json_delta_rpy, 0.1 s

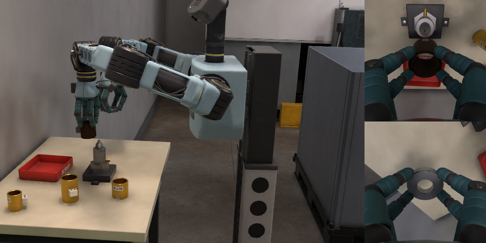R 408 -112 1033, 0 0 -100, 68 73 0, 29, tips 19 -22 130, 19 23 131, -19 25 131, -19 -25 130. L 453 87 1037, -1 0 -100, 7 100 0, 23, tips 20 19 129, 19 -21 130, -19 -24 131, -19 23 131. Base. Camera 178 1471 1450, -2 -96 -28, -100 1 3

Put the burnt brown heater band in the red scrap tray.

{"right": {"grip": 0.13}, "left": {"position": {"x": 17.7, "y": -0.5, "z": -11.6}, "grip": 0.07}}
